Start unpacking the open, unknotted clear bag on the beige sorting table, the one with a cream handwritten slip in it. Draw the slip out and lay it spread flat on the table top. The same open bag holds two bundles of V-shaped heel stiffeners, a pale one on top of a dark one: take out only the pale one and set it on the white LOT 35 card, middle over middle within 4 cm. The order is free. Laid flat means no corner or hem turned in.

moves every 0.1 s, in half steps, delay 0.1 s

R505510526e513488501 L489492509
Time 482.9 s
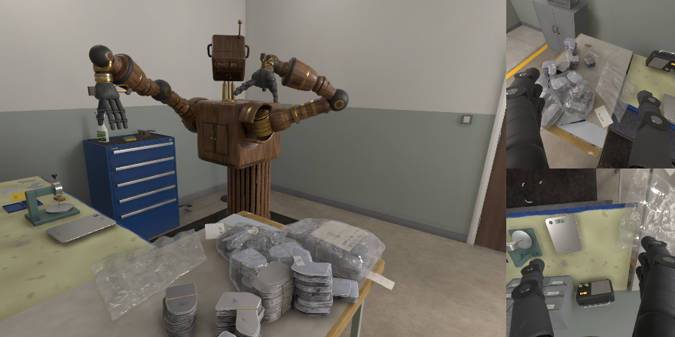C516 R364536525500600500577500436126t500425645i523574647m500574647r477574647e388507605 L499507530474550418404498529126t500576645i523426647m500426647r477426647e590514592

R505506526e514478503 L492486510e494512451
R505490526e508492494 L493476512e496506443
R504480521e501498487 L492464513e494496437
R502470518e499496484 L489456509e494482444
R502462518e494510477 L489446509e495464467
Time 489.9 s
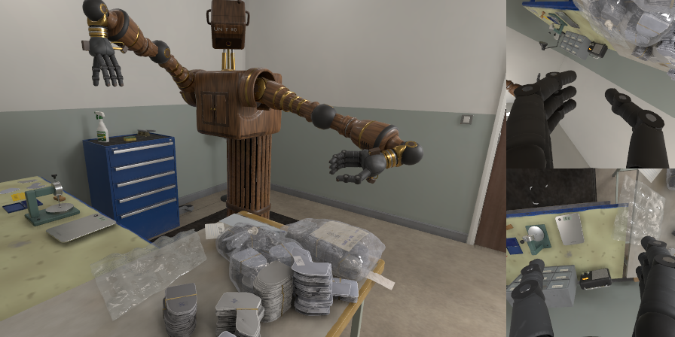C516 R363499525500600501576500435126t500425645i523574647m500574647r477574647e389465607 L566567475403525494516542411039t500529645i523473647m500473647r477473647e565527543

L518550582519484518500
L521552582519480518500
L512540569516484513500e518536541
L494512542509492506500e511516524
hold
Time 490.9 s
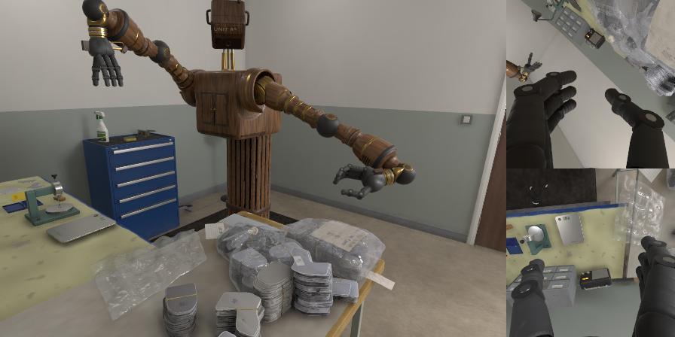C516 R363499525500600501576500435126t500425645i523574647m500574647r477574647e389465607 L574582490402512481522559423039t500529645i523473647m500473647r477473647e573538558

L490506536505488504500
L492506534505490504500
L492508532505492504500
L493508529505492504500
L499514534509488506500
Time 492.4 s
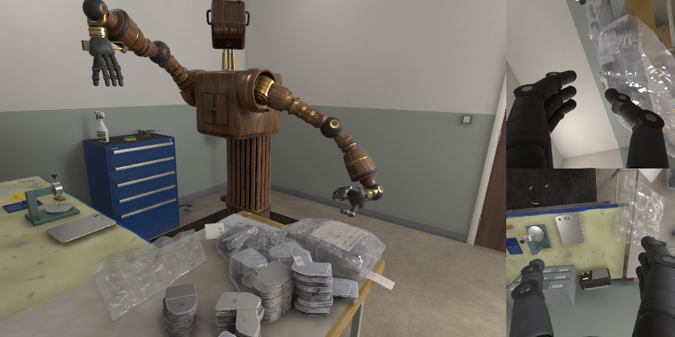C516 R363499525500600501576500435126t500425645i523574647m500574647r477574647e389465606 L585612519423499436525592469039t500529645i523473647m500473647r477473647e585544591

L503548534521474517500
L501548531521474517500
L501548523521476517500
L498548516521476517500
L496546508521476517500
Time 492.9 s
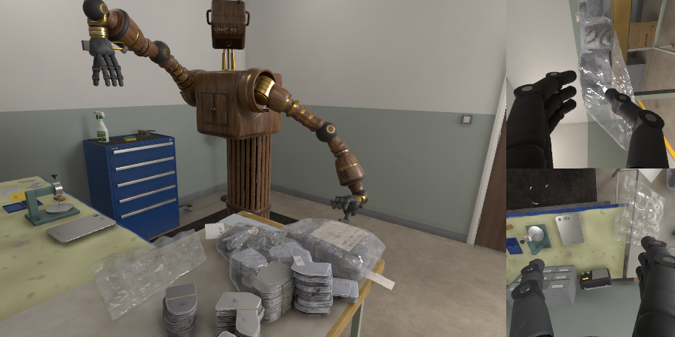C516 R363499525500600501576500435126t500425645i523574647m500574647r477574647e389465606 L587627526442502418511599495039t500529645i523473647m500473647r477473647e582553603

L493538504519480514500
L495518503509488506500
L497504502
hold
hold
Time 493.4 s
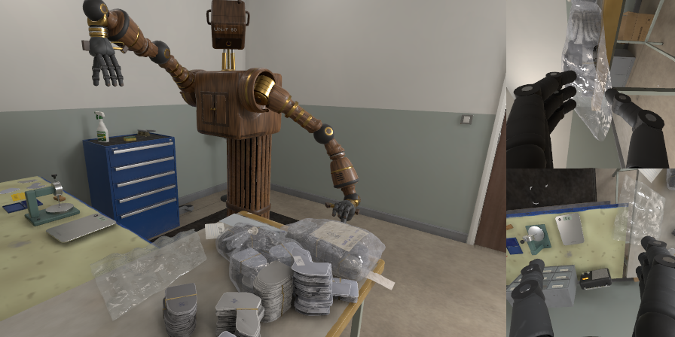C516 R363499525500600501576500435126t500425645i523574647m500574647r477574647e389465606 L587633526451506413505600504039t500529645i523473647m500473647r477473647e581554606

hold
L498496504
L497494507500500500500
hold
hold
hold
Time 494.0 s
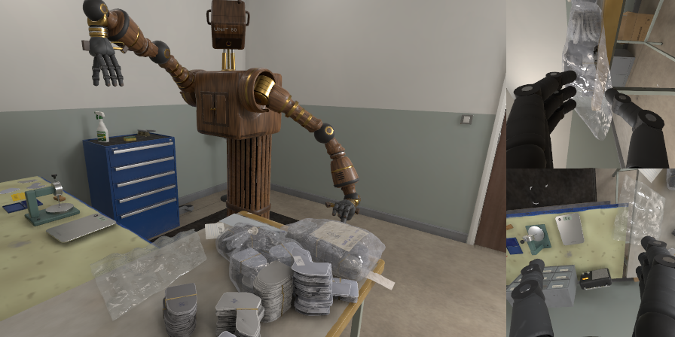C516 R363499525500600501576500435126t500425645i523574647m500574647r477574647e389465606 L587632526451506413505600504039t500529645i523473647m500473647r477473647e582553606

L503508479503498501500
L509516453506494498500
L513520443508492497500
L509518446506492498500
L501510451504494499500
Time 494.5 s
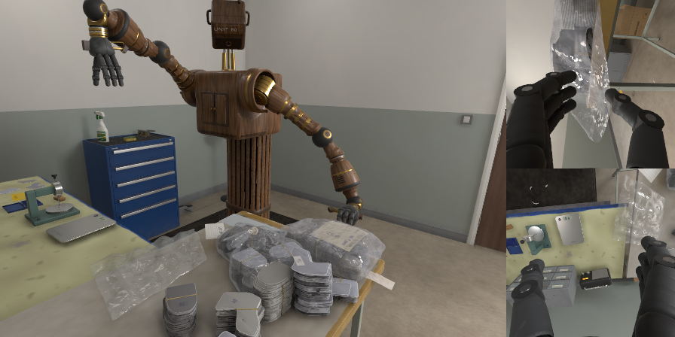C516 R363499525500600501576500435126t500425645i523574647m500574647r477574647e389465606 L590637514455510411505599509039t500529645i523473647m500473647r477473647e577559599

L494502458504496499500
L488494465502498499500
L484488469
L484480479
L484476487
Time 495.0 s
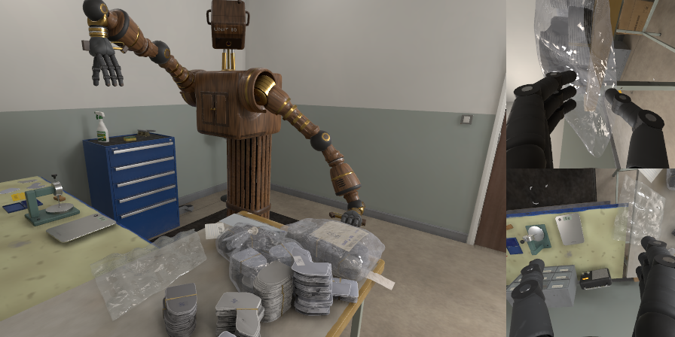C516 R363499525500600501576500435126t500425645i523574647m500574647r477574647e389465606 L588637504456512411505599511039t500529645i523473647m500473647r477473647e577559594

L484472491
L486472493
L491480497
hold
hold
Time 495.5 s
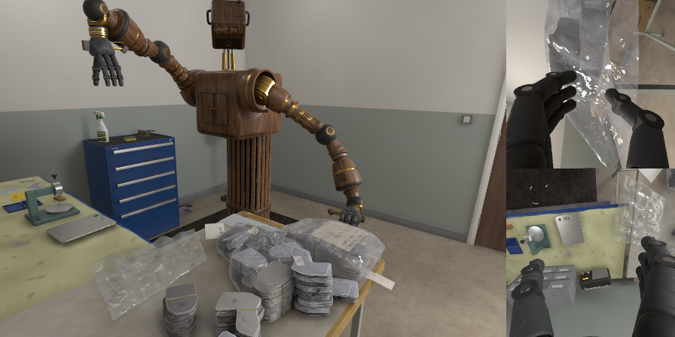C516 R363499525500600501576500435126t500425645i523574647m500574647r477574647e389465606 L586632501456512411505599511039t500529645i523473647m500473647r477473647e581553594

hold
hold
L496496505
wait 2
L482500519500498500500
L466502535
L463500534
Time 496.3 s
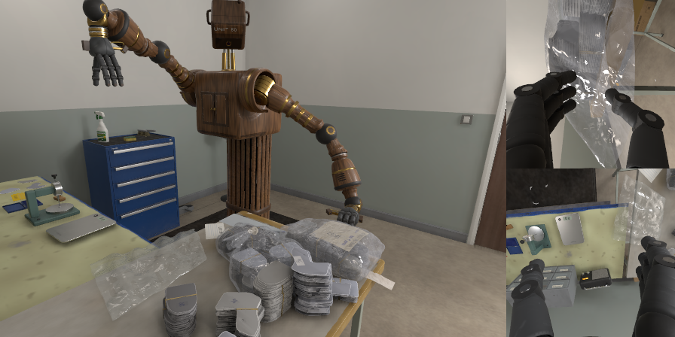C516 R363499525500600501576500435126t500425645i523574647m500574647r477574647e389465606 L584633503457512410505599511039t500529645i523473647m500473647r477473647e582552595

L465498523
L470496506
L476492489
L482488481500500500500
L490484478
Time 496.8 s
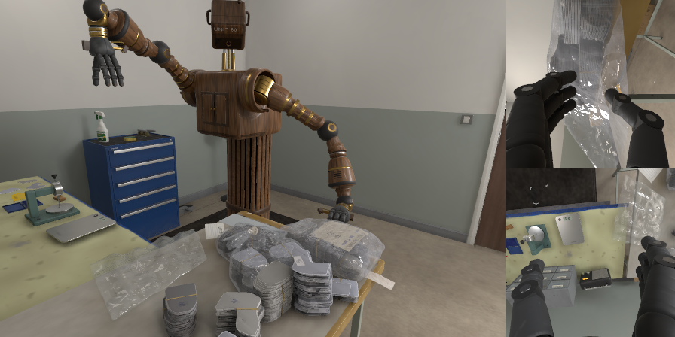C516 R363499525500600501576500435126t500425645i523574647m500574647r477574647e389465606 L576633505457512410505599511039t500529645i523473647m500473647r477473647e584549598

L497480478
L499478481
L501484490
hold
hold
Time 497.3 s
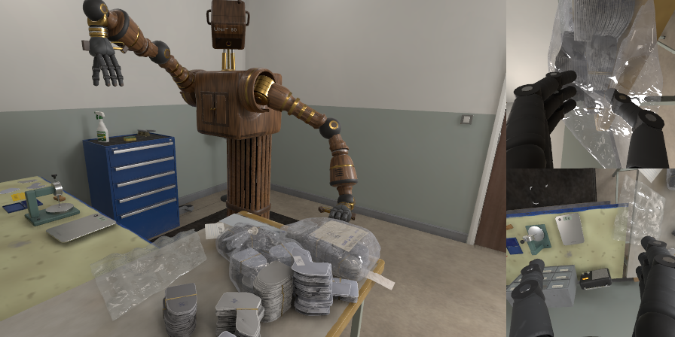C516 R363499525500600501576500435126t500425645i523574647m500574647r477574647e389465606 L576629499457512410505599511039t500529645i523473647m500473647r477473647e585546594

hold
hold
hold
hold
hold
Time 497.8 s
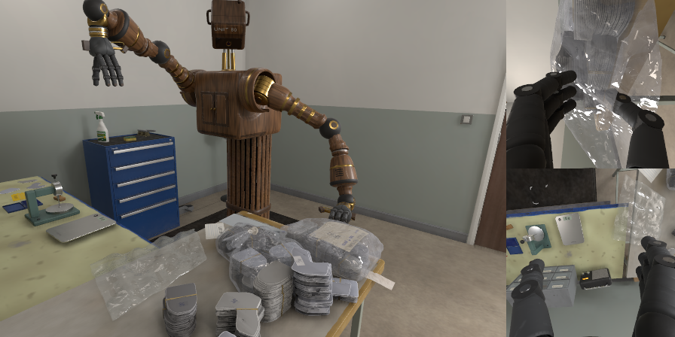C516 R363499525500600501576500435126t500425645i523574647m500574647r477574647e389465606 L576629499458512410505599511039t500529645i523473647m500473647r477473647e585546594

Lt500497500m500503500
Lt500483500m500510500
Lm500510500
Lt500482499m500511500
Lt500487498m500511499
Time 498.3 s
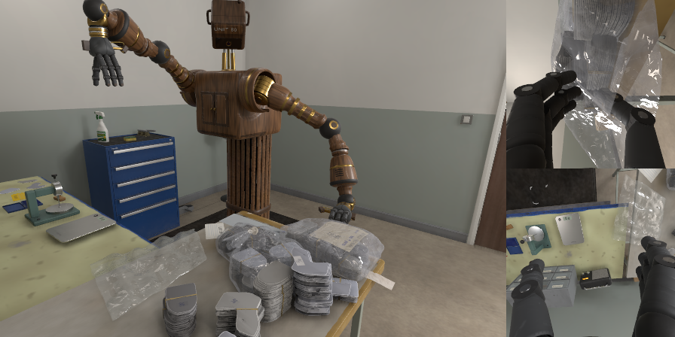C516 R363499525500600501576500435126t500425645i523574647m500574647r477574647e389465606 L576629499458512410505599511018t500517645i523473647m500481647r477473647e585546594

Lm500512498
Lm500510498
hold
Lm500505498
hold
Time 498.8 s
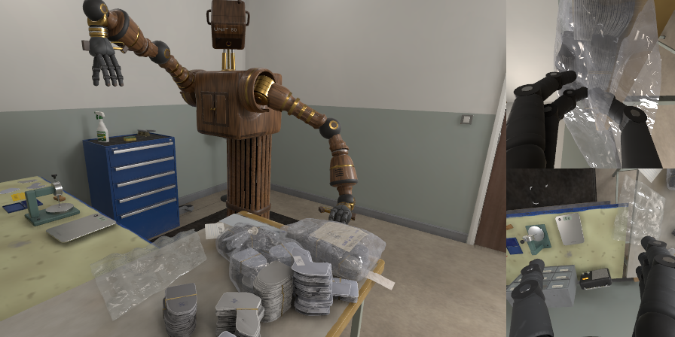C516 R363499525500600501576500435126t500425645i523574647m500574647r477574647e389465606 L576629499458512410505599511000t500508644i523473647m500491646r477473647e585546594

hold
hold
hold
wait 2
L509486513496502501500
L523476523492506503500
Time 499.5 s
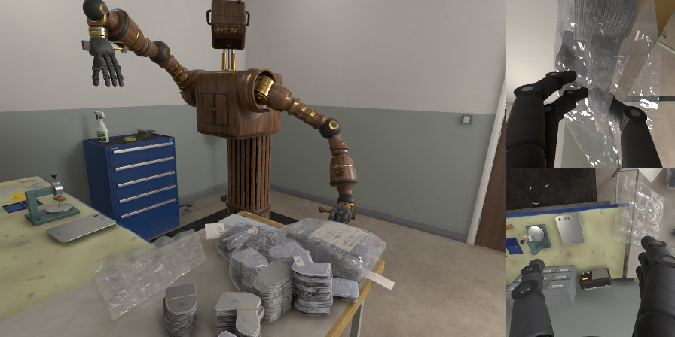C516 R363499525500600501576500435126t500425645i523574647m500574647r477574647e389465606 L577628500457511410505599510000t500508644i523473647m500491646r477473647e585546594

L528472527491508504500
L527470526491506504500
L524468522489506505500
L522464519487508506500
L520462516487508506500
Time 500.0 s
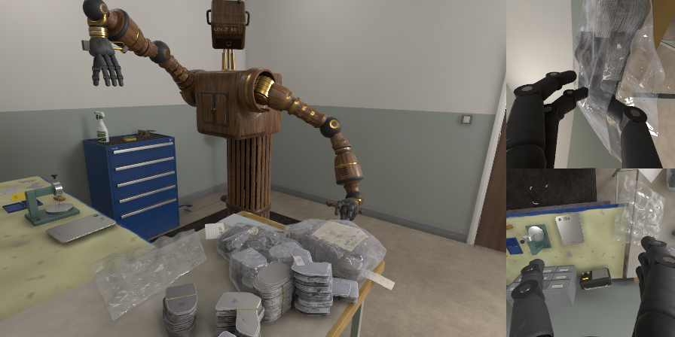C516 R363499525500600501576500435126t500425645i523574647m500574647r477574647e389465606 L583621505451502413502600502000t500508644i523473647m500491646r477473647e586545595

L518460512487508509500
L516458509487508509500
L513456508486506507500
L508456504486506507500
L503456501487506509500
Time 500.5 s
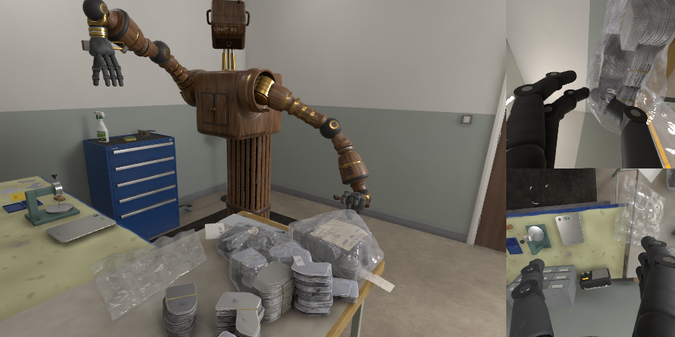C516 R363499525500600501576500435126t500425645i523574647m500574647r477574647e389465606 L588611507446488417494599490000t500509645i523473647m500492646r477473647e585545594

L502456499487506509500
L502460499488506508500
L499474503492504506500
hold
L496492508
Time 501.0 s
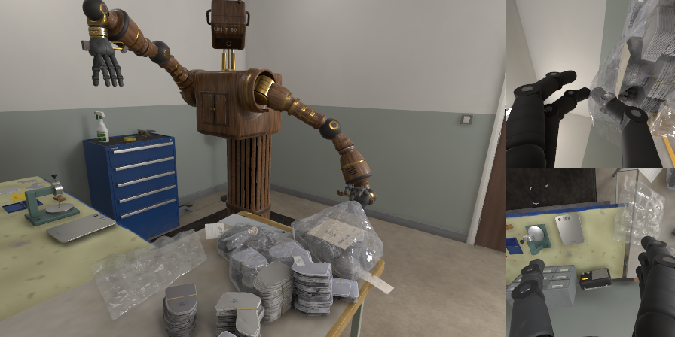C516 R363499525500600501576500435126t500425645i523574647m500574647r477574647e389465606 L589603505443477421487597481000t500510645i523473647m500493645r477473647e584546591

hold
hold
hold
hold
hold
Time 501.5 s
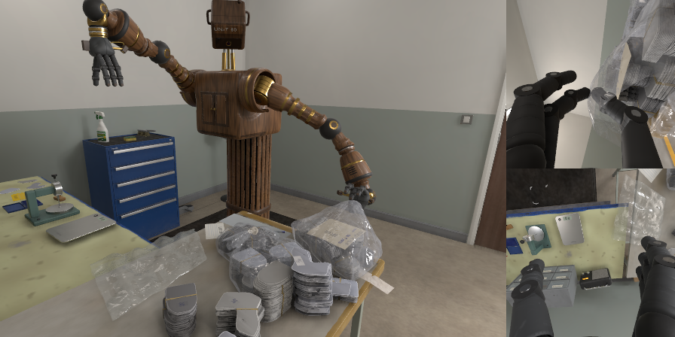C516 R363499525500600501576500435126t500425645i523574647m500574647r477574647e389465606 L589602506443477421487597481000t500510645i523473647m500493645r477473647e585546591

hold
hold
Lt500511500i500505500m500490501r500505500
hold
Li500504500m500489501r500504500
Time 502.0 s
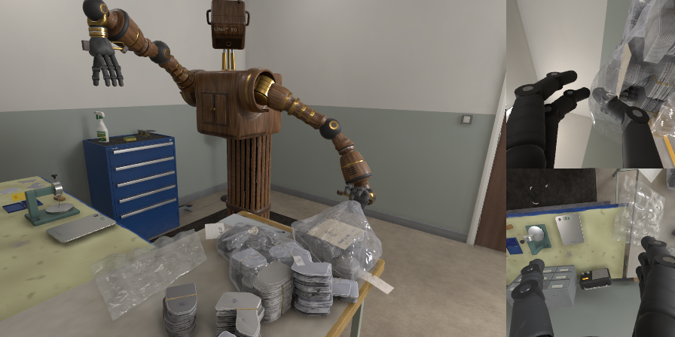C516 R363499525500600501576500435126t500425645i523574647m500574647r477574647e389465606 L589602506443477421487597481008t500514645i523475647m500489646r477475647e585546591

Lm500490501
hold
hold
hold
hold
hold
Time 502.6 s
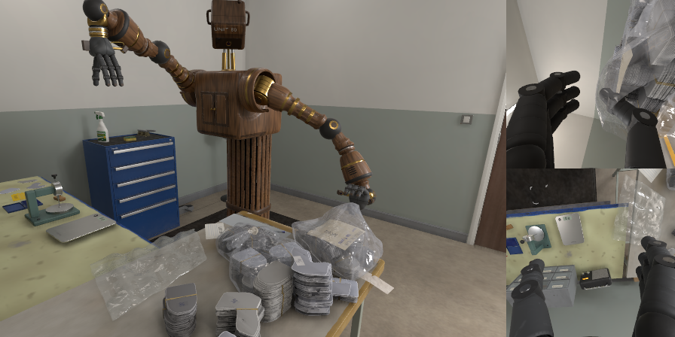C516 R363499525500600501576500435126t500425645i523574647m500574647r477574647e389465606 L589602506443477421487597481027t500521645i523477647m500477647r477477647e585546591

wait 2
L514500522500496500500
L534504537498490501500
L538510542498486501500
L533516538500486500500
L526532528505486497500
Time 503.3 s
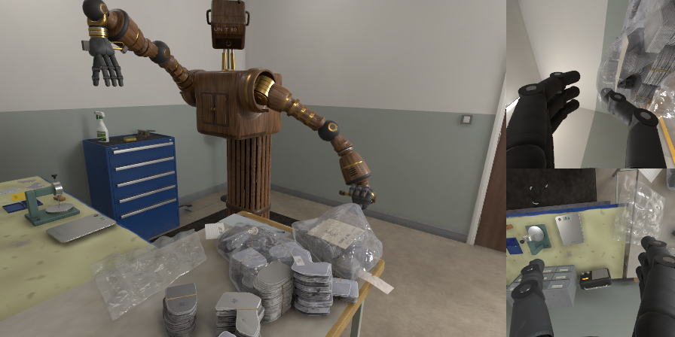C516 R364499525500600501576500435126t500425645i523574647m500574647r477574647e389465606 L598606512451477416488597480028t500523645i523477647m500477647r477477647e583550596

L517548515510484493500
L511556505513484494500
L507556503513484494500
L502532503
L499506506
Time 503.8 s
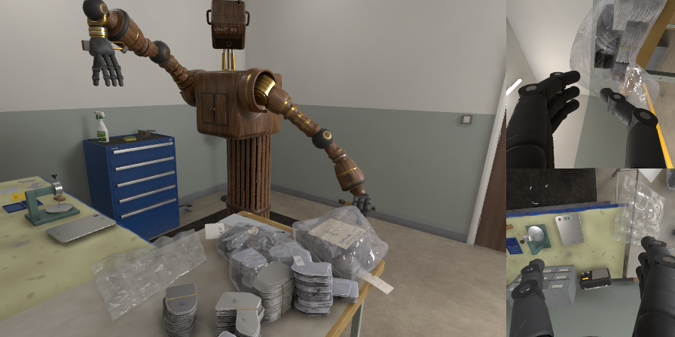C516 R363499525500600501576500435126t500425645i523574647m500574647r477574647e389465606 L602619514461487409495599488027t500522645i523477647m500477647r477477647e578558597

hold
hold
hold
hold
L492492503
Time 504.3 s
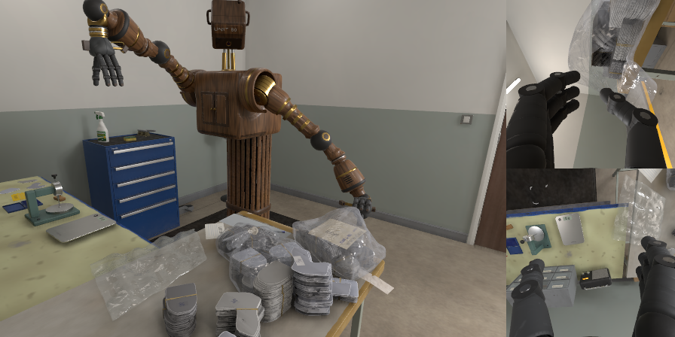C516 R363499525500600501576500435126t500425645i523574647m500574647r477574647e389466606 L603620514461487409495599488027t500522645i523477647m500477647r477477647e576560596

hold
hold
hold
hold
hold
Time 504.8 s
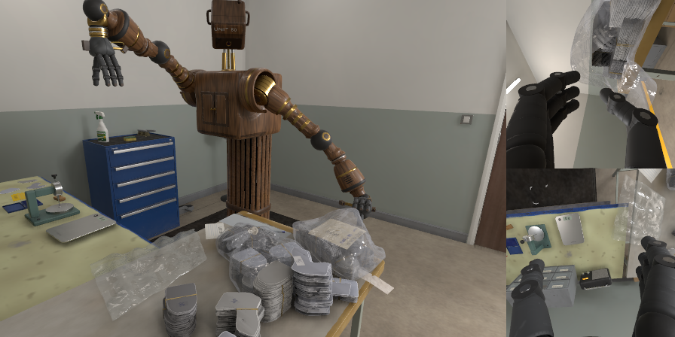C516 R363499525500600501576500435126t500425645i523574647m500574647r477574647e389465606 L603620514461487409495599488027t500522645i523477647m500477647r477477647e576560596

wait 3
L491494504502498499500
L481510501502496499500
L471524496502494499500
L468526488502494499500
L471516481502496499500
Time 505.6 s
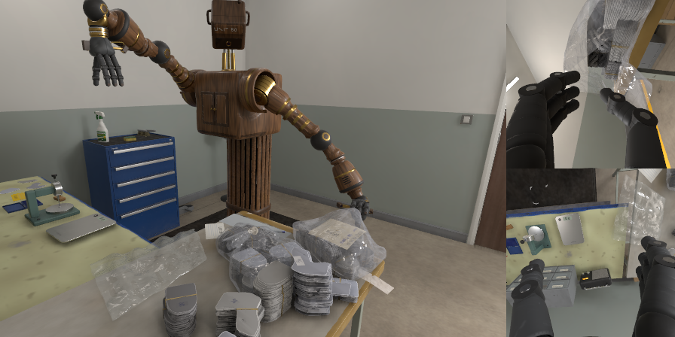C516 R364499525500600501576500435126t500425645i523574647m500574647r477574647e389465606 L600623513464489408496599489027t500522645i523477647m500477647r477477647e576561597

L473506477498496501500
L475498473496498501500
L478492471496498501500
L481488472496498501500
L482482476494500502500
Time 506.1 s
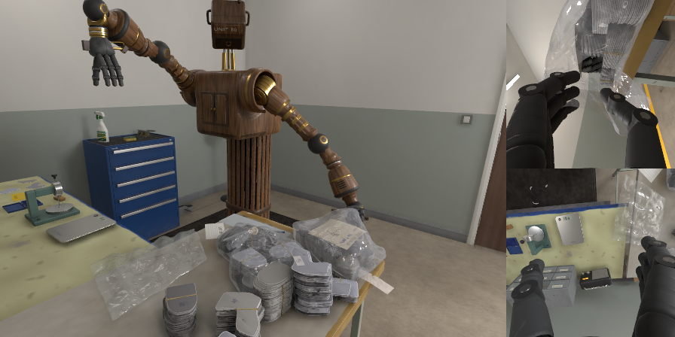C516 R363499525500600501576500435126t500425645i523574647m500574647r477574647e389465606 L594626504467486407496599487027t500522645i523477647m500477647r477477647e572564593

L482478476492500503500
L484476477492500503500
L483474478494500502500
L484474479494500502500
L485476481494500502500
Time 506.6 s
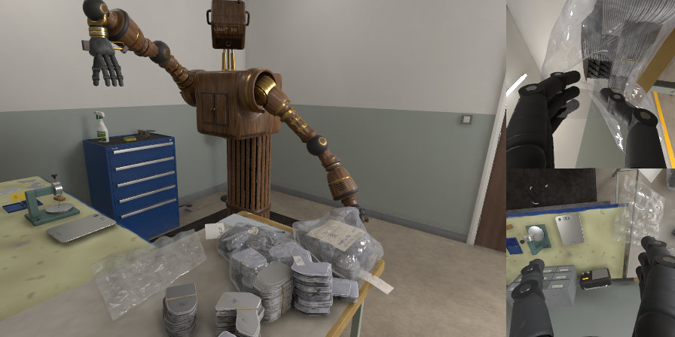C516 R363499525500600501576500435126t500425645i523574647m500574647r477574647e389465606 L591622496467480408494598482027t500522645i523478647m500477647r477477647e571565590

L485478481494500502500
L484478479494500502500
L484478479
L485478481497500502500
hold
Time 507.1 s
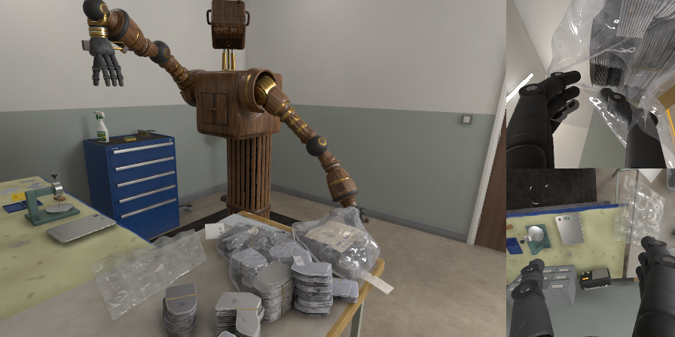C516 R363499525500600501576500435126t500425645i523574647m500574647r477574647e389465606 L588618489468475409492597477027t500522645i523478647m500477647r477477647e570565586

L492490503
hold
hold
hold
hold
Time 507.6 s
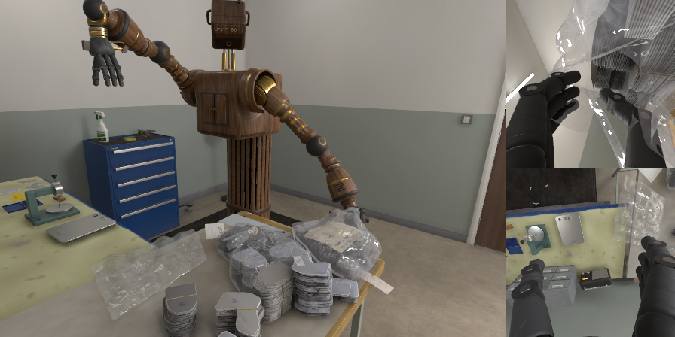C516 R363499525500600501576500435126t500425645i523574647m500574647r477574647e389465606 L588617487468474409491597476027t500522645i523478647m500477647r477477647e569565585

hold
L494492509499500498500
hold
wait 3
Lt500495500r500487501
Lr500482502
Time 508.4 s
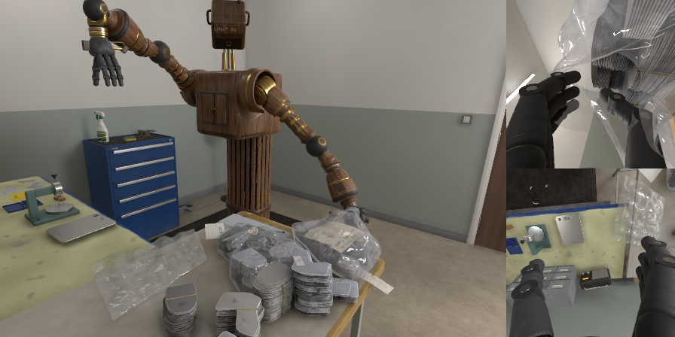C516 R363499525500600501576500435126t500425645i523574647m500574647r477574647e389465606 L588617488468474409492597476027t500522645i523478647m500477647r477477647e569565585

Lr500482502
Lr500482500
Lr500482499
Lt500499500r500483498
Lr500487498
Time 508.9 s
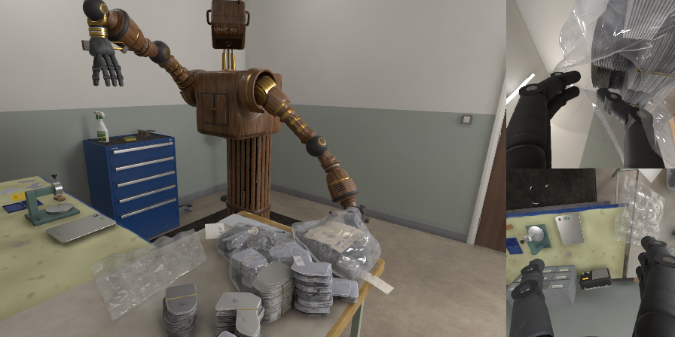C516 R363499525500600501576500435126t500425645i523574647m500574647r477574647e389465606 L588617488468474409492597476022t500517645i523478647m500477647r477449648e569565585

hold
hold
L493484493508500497500
L489478481514500496500
L489478476516500494500
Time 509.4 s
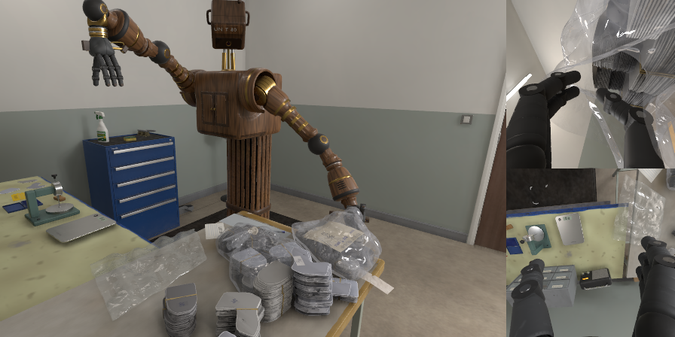C516 R363499525500600501576500435126t500425645i523574647m500574647r477574647e389465606 L587616486467478408493598479022t500516645i523478647m500477647r477439647e571563585

L487482477514500496500
L484486477509500496500
L488492486
L493494497
hold
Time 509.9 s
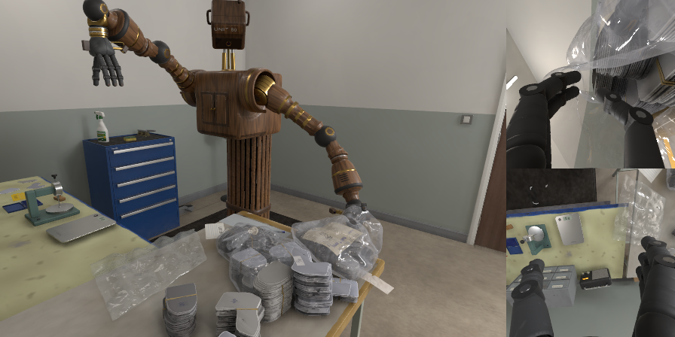C516 R363499525500600501576500435126t500425645i523574647m500574647r477574647e389465606 L585614479467487406496599488022t500516645i523478647m500477647r477439647e578554585

hold
R504508528502502499500
hold
hold
hold
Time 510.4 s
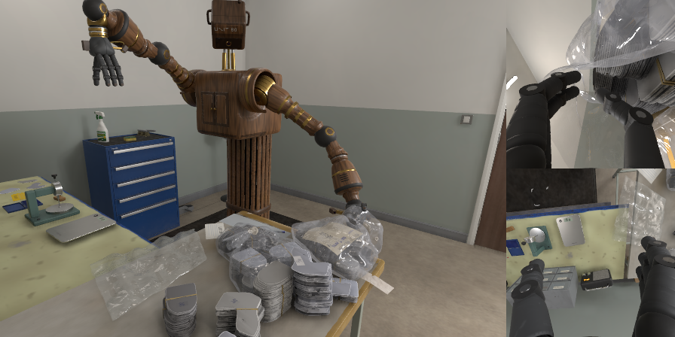C516 R363499526501600502576501435126t500425645i523574647m500574647r477574647e389467606 L585614479467487406496599488022t500516645i523478647m500477647r477439647e578554585

hold
hold
hold
Li500488500m500505500
R506510523 Li500486501
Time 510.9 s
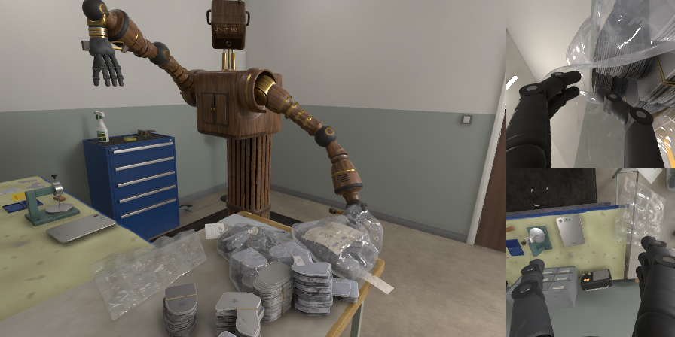C516 R363499526501600502576501435126t500425645i523574647m500574647r477574647e389467606 L585614479467487406496599488022t500516645i523478647m500477647r477439647e578554585

Li500486501
Li500486500
Li500488500
hold
hold
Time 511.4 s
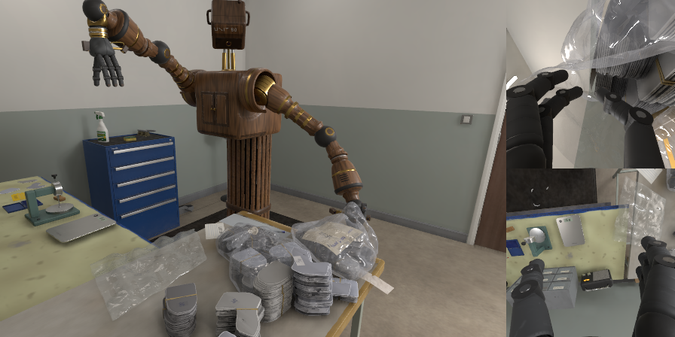C516 R364499526501600502576501435126t500425645i523574647m500574647r477574647e389465607 L585614479467487406496599488017t500516645i523461647m500482647r477439647e578554585

hold
hold
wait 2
L492492498
L489492491502500499500
L487492487502502499500
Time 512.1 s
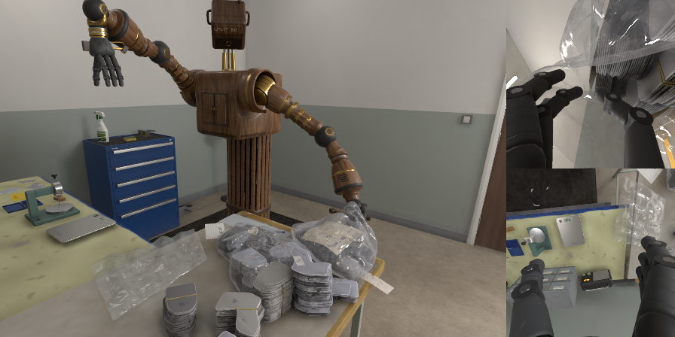C516 R363499526501600502576501435126t500425645i523574647m500574647r477574647e389465606 L585614479467487406496599488017t500516645i523458647m500482647r477439647e578554584

L487494487502502499500
L487494487
L486492486503500498500
L487492487503502498500
L488492489
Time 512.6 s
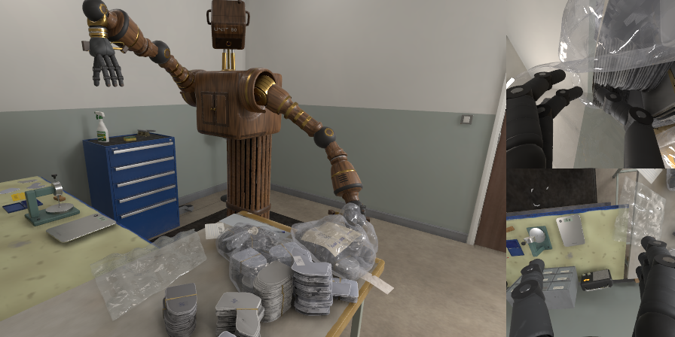C516 R363499526501600502576501435126t500425645i523574647m500574647r477574647e389465607 L582614474466490407497599490017t500516645i523458647m500482647r477439647e577554582

L489492495502500499500
hold
L495492503500500500500t500501500
L496492505
hold
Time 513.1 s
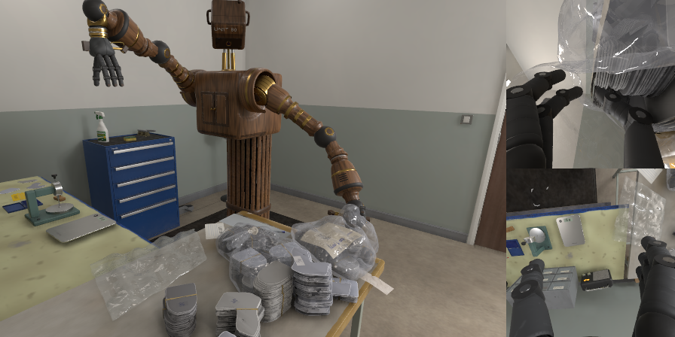C516 R363499526501600502576501435126t500425645i523574647m500574647r477574647e389465607 L581614471465491407497600492017t500516645i523459647m500481647r477439647e577554580

Lt500501500
hold
hold
Lm500512498
Lt500483496
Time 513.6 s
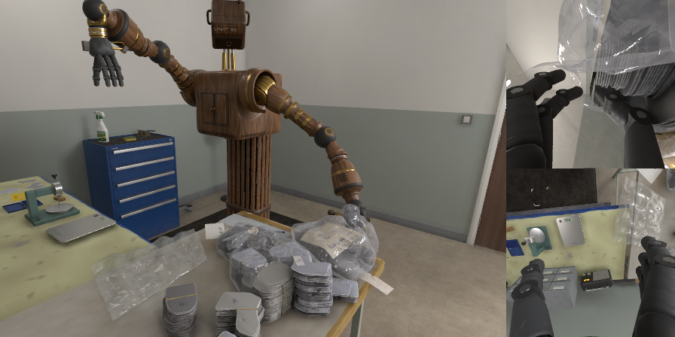C516 R363499526501600502576501435126t500425645i523574647m500574647r477574647e389465607 L581614471465491407497600492018t500516645i523459647m500481647r477439647e577554580

Lt500482495m500512497
hold
Lm500504499
hold
hold
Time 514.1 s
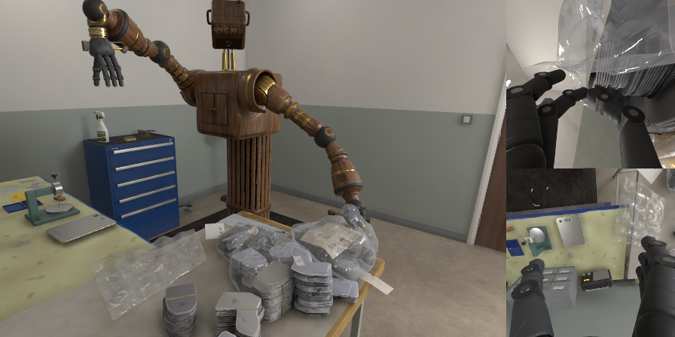C516 R363499526501600502576501435126t500425645i523574647m500574647r477574647e389465607 L581614471465491407497600492000t500503642i523458647m500490646r477439647e577554580

hold
hold
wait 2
L501492519
L507490532500502500500
L511490538
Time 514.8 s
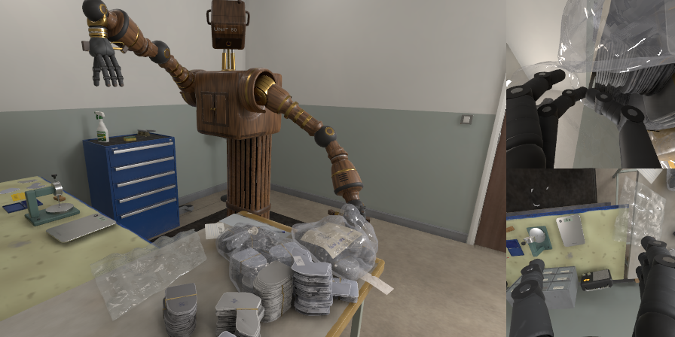C516 R363499526501600502576501435126t500425645i523574647m500574647r477574647e389465607 L582614474465491407497600492000t500502642i523458647m500490647r477439647e578552582

L513490537
L508490531
hold
hold
R503510527502502499500
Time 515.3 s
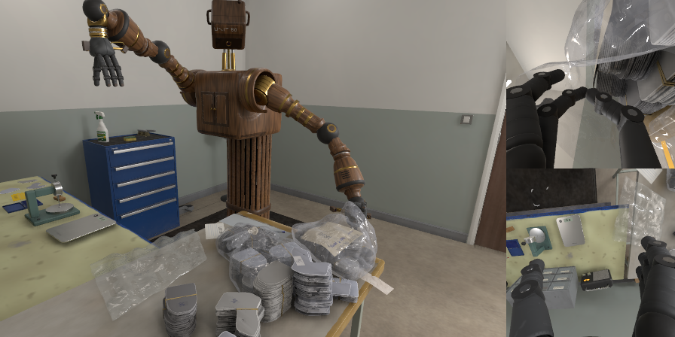C516 R363499526501600502576501435126t500425645i523574647m500574647r477574647e389465607 L584613479464491407497600492000t500502642i523457647m500490647r477439647e580550584

R503510527
hold
hold
hold
Lt500505502m500493500
Lt500517503
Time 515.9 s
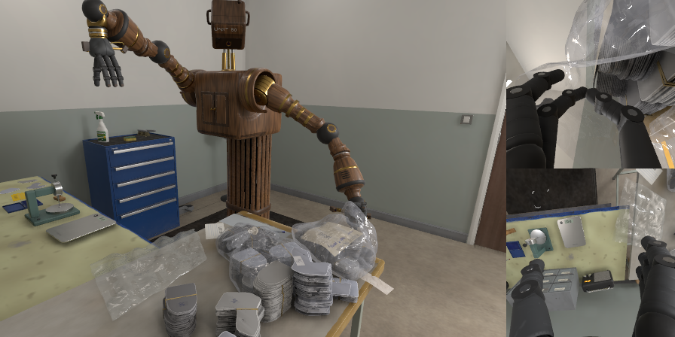C516 R363499527501600503575501434126t500425645i523574647m500574647r477574647e389465607 L584613479464491407497600492000t500502642i523457647m500489647r477439647e580550584

Lt500518503m500494500
hold
hold
Lm500499500
hold
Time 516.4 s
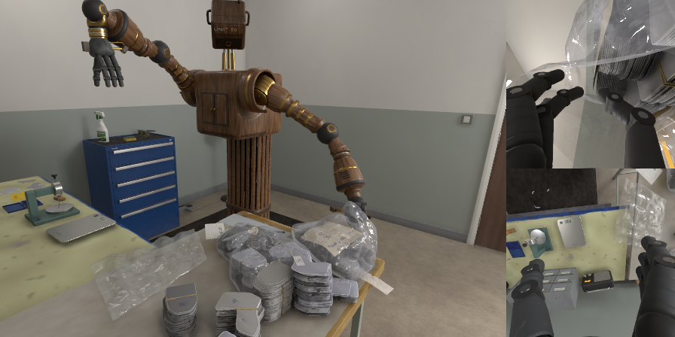C516 R363499527501600503575501434126t500425645i523574647m500574647r477574647e389465607 L584613479464491407497600492019t500519645i523457647m500483647r477439647e580550584

Lt500501500
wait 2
L492494498
L489494491502500499500
L487496487
L486496486502500499500
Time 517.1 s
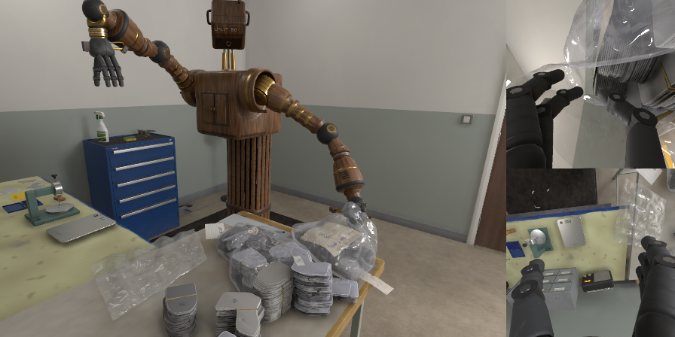C516 R363499527501600503575501434126t500425645i523574647m500574647r477574647e389465607 L583613477464492407497600493021t500521645i523457647m500482647r477439647e580550583

L486494486502500499500
L486494486502500499500
L486494486502498499500
L485494488502498499500
L489494495
